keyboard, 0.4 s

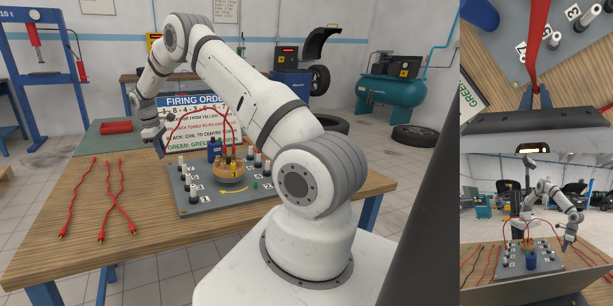R -265 379 848, 19 98 6, -13 8 -99, 13. Base. Camera 475, 0 40 91, 100 0 0

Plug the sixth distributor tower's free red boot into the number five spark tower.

> d37 r21 s26 k1 q7 l14 x13
